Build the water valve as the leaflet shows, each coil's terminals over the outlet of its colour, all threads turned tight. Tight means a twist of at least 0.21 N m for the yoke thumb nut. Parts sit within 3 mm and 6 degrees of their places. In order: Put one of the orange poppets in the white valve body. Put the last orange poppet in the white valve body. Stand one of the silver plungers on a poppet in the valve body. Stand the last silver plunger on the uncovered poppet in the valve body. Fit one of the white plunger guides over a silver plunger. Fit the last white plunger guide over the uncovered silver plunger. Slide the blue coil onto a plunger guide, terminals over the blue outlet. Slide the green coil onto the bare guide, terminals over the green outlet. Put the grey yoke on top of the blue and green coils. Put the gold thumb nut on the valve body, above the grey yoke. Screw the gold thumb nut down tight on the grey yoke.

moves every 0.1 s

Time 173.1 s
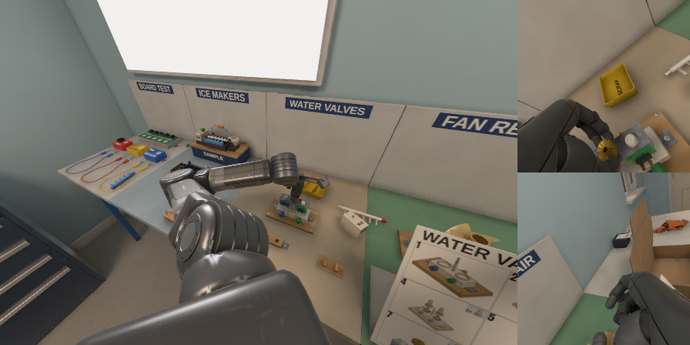C538 R639562288526557578595500468019t517523606i517571608m506543574r490540566l479539559e601572189 L530619364499600499447499415019t516470624i523436626m505436625r490457556l478458551e440587342 E572538

L500500498500553500500
L500500498500553499500
L500500498500552499500t501479493m501510496
L500500499500552499500
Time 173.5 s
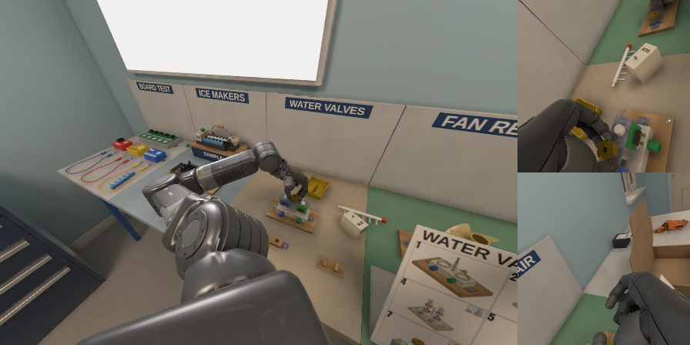C538 R639561288527557578595500468019t517523606i517571608m506543574r490540566l479539559e601572189 L529619364499600500406499465019t516470624i523436626m505436625r490457556l478458551e433585338 E572538

L500500499500554500500e517499516
L500500498500558500500
L500500498499560500500
L500500499499560500500
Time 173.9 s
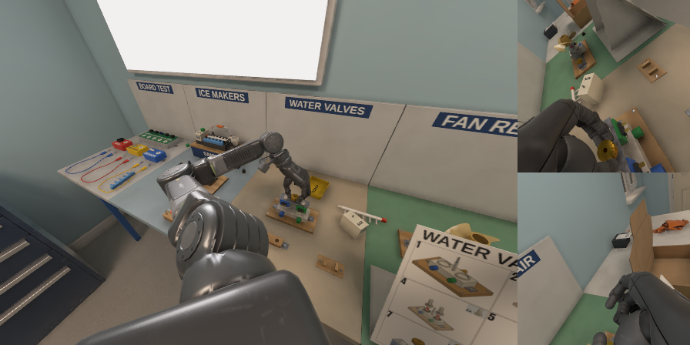C538 R639561288527557578595500468019t517523606i517571608m506543574r490540566l479539559e601572189 L529618364499600500414499551019t515471625i523437626m507436625r490457556l478458551e442582347 E572538

L500500499499560500500
L500500498500560500500t502479493i499512496m499509496e543454532
L500500499500560500500
L500500499500560500500
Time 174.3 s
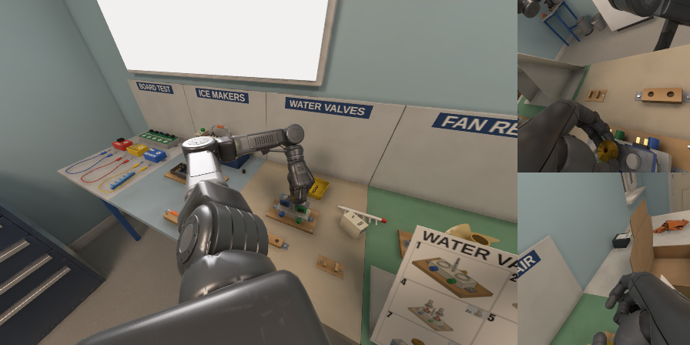C538 R639562288527557578595500468019t517523606i517571608m506543574r490540566l479539559e601572189 L530619364500600500482500598019t515472625i524438626m506437624r490457556l478458551e459565359 E572538

L500499499499543500500t502476492i498512496
L500499499499520500500t502475492
L500499499500505500500i497513496
Lt501476492
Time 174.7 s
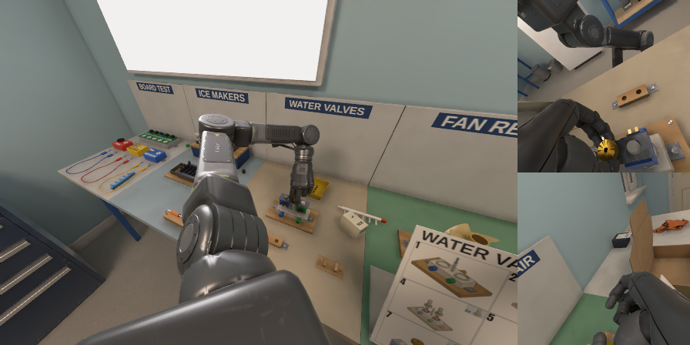C538 R639562288526557578595500468019t517523606i517571608m506543574r490540566l479539559e600572189 L529619364500600500520500598019t516471625i524437626m506437624r490457556l478458551e469554363 E572538

hold
L500500498t500484495i499509497m500506498
L500499498500498500500t500496499i500502499m500501499
L500498498500494500500t500501500i500499500m500499500
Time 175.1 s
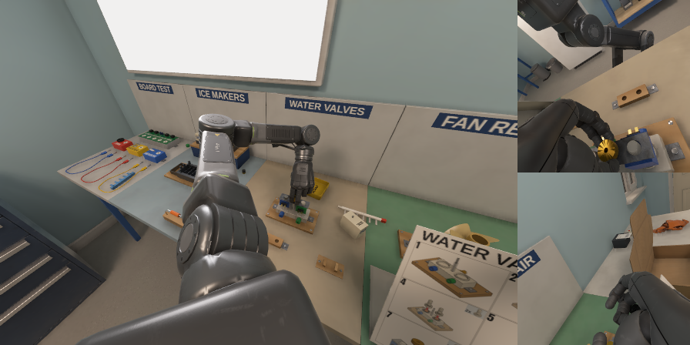C538 R639562288527557578595500468019t517523606i517571608m506543574r490540566l479539559e600572189 L529619364499600500520500598020t516472625i524437626m506437625r490457556l478458551e469554363 E572538

L500498498500489500500t500501500i500498500m500498500
L500498499500481499500t500501500i500498500m500498500
L499498499500464499500t500502500i500498500m500497500e468537489
L499499499500450500500t500504499i500494499m500495500r500501502l500501501
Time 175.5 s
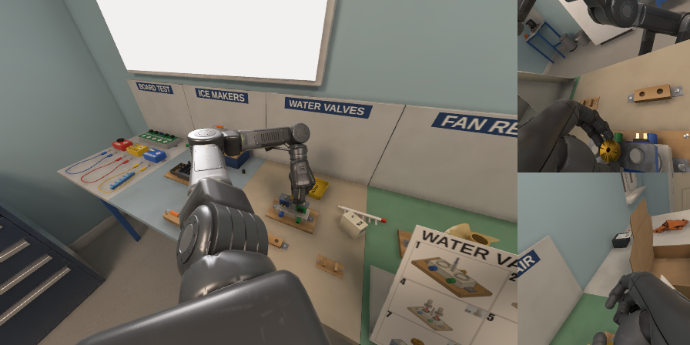C538 R639562288526557578595500468019t517523606i517571608m506543574r490540566l479539559e600572189 L530618364500600500489500599026t515475625i524434626m506434625r490457556l478458551e461563360 E572538

L497499499500444501500i500495500m500497501r500500504l501503503
L499498498500443500500t500501500i500497500m500498501r500501504l500502504
L500499498500442500500r500502506l501502506
L500499498500442500500r500502505e466526467
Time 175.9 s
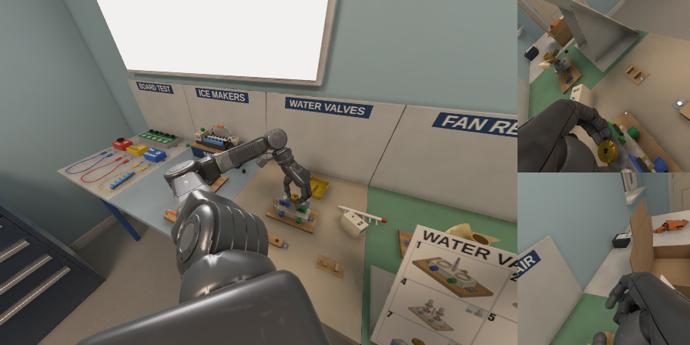C538 R639561288526557578595500468019t517523606i517571608m506543574r490540566l479539559e601572189 L530618364500600500414500551032t515477624i524430626m506431626r490459562l478461556e445582348 E572538

L500499499500442500500r500501504l501500504
L500499499500443500500l500500502e478517473
L500499498500445500500r500500502
L500499499500447500500m501499500l500500501e495513487
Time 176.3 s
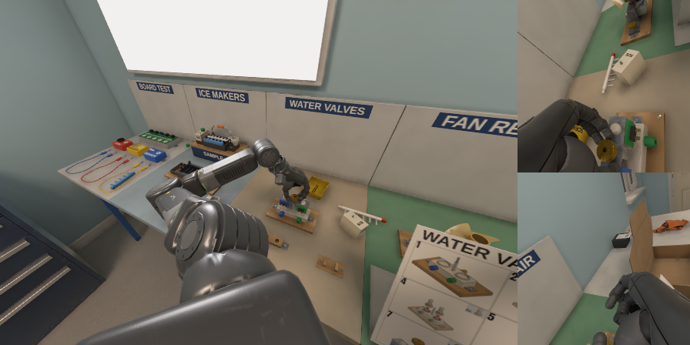C538 R639562288527557578595500468019t517523606i517571608m506543574r490540566l479539559e601572190 L529618363500600500402500483031t515477625i524430626m506431626r490459565l478461559e435589337 E572538

L501499499500447500500
L502499499500447500500
L501499500500446501500
L501499500500445501500
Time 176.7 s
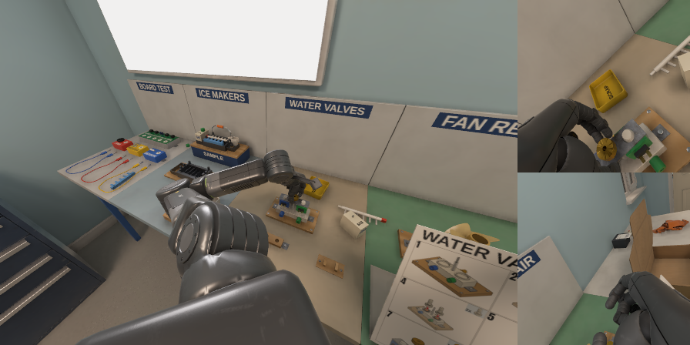C538 R639561288527557578595500468019t517523606i517571608m506543574r490540566l479539559e601572190 L529619363500600499441499419032t515477625i524430626m507430626r490460566l478461560e439592339 E572538

L501498500501461500500
L500498500501482500500
L499499500500496501500
hold
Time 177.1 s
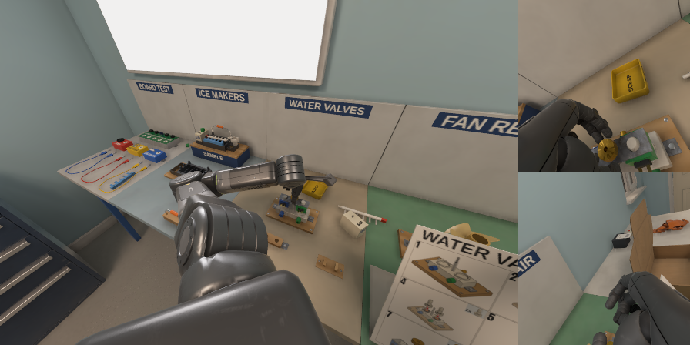C538 R639562288527557578595500468019t517523606i517571608m506543574r490540566l479539559e600572190 L529618363500600500473500404032t515477625i524430626m507430626r490460566l478461560e446590345 E572538

hold
hold
L501499499
hold
L501500500
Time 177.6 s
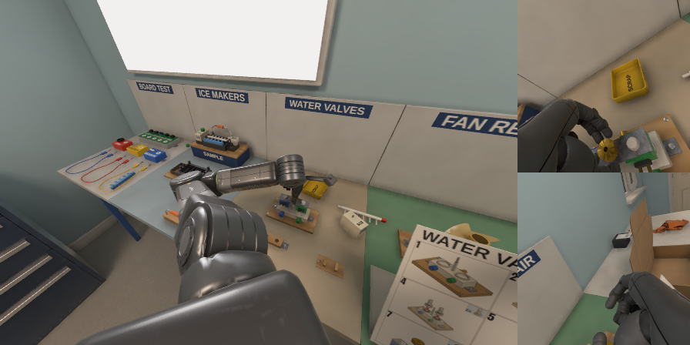C538 R639561288527557578595500468019t517523606i517571608m506543574r490540566l479539559e600572190 L529618363500600500473500404032t515477625i524430626m507430626r490460566l478461560e446590346 E572538

hold
hold
hold
L500498498500502500500t500495500i500505500m500505500
L500499498501504500500t500494500i500506500m500506500
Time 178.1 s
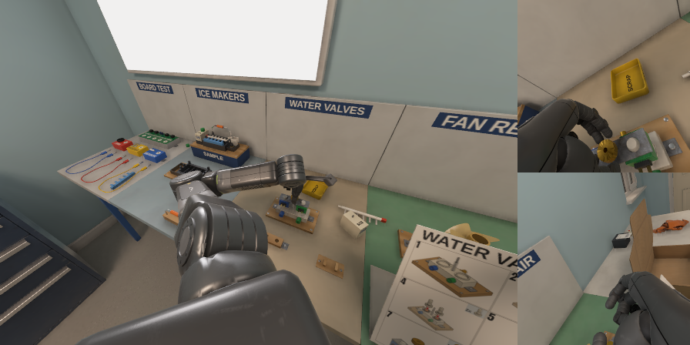C538 R639562288527557578595500468019t517523606i517571608m506543574r490540566l479539559e600572190 L530618364500600500472499404030t515476625i524431626m507431626r490460566l478461560e446590346 E572538

L500500498501507500500t500494500i500506500
L500500499500512500500t500495500i500505500m500501500
L500500499499523500500t501484495i498508497m499508496r500500499l501500499
L500499499500533500500t503469487i497516494m499516492r500500497l501500497e477504480
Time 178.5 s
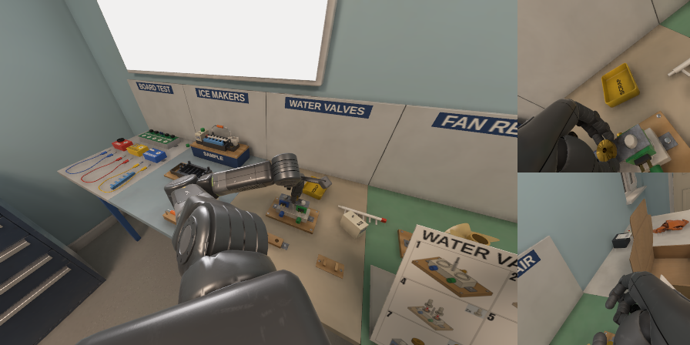C538 R639562288526557578595500468019t517523606i517571608m506543574r490540566l479539559e600572190 L530619363500600500454499411021t516471625i524436626m507434626r490460566l479461559e442591342 E572538

L499499499500543500500t503468486i497515494m499517493
L499499499500550500500t502467485i498516494m499517493r500500497e478492486
L500498500500554499500t501468486r500500497l501500497
L500498500500554499500t500470486
